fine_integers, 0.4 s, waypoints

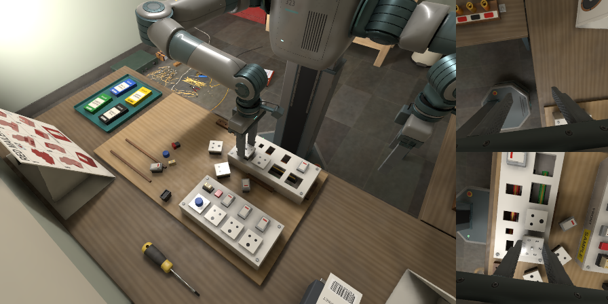R 516 45 91, 0 0 -100, 100 0 0, 47. L 363 417 167, 0 0 -100, 100 0 0, 90. Base. Camera 950 320 727, -48 -39 -79, -60 80 -3
51593,4537,9065,22178,22175,16,4657,36329,41702,16701,-22195,-22233,9,8975,0,0,0

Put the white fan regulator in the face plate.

51592,4529,7162,22184,22178,19,3663,36326,41714,16693,-22194,-22233,11,8975,10,-7,-1
